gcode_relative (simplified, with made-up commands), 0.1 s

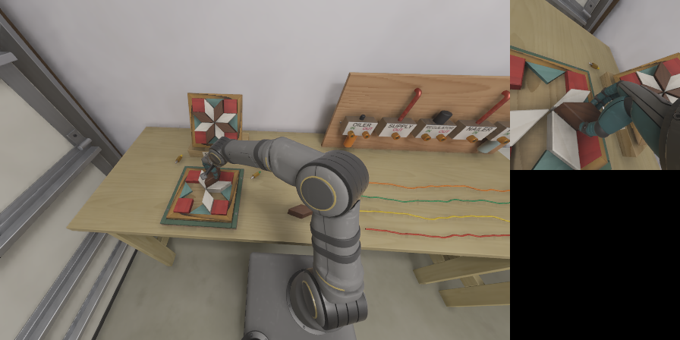R 437 357 934, 0 0 -100, 71 71 0, 35, tips 13 15 104, 17 63 105, 4 63 105. Base. Camera 17 163 1459, 65 3 -76, 5 -100 0

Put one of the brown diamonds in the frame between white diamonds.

G91 G1 X0.0 Y-0.1 Z-4.1 A0.0 B0.0 C0.0 S20.3
